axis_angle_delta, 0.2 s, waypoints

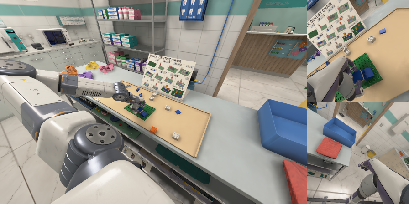R 351 -486 308, 0 0 -100, 100 0 0, 96, tips 15 -12 123, 21 106 124, 4 106 125, -13 107 122, -28 104 102. L 344 515 38, 0 -6 -100, -96 -29 1, 15, tips 17 -27 106, 17 -67 107, 6 -45 63, -10 -43 56, -22 -42 50. Base. Head 52 39. Camera 103 67 519, 48 61 -63, 78 -62 0

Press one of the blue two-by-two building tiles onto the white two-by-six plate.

right position: 0.0 0.0 0.0
left position: 0.0 0.0 -0.1; rotation: -0.26 0.92 0.28 0.1; gripper: 0.0; thumb: 0.0 -0.2 -0.1; index: 0.0 0.1 0.0; middle: 0.0 0.1 0.0; ring: 0.0 0.1 0.0; little: 0.0 0.0 0.0
base: 0.0 0.0 0.0
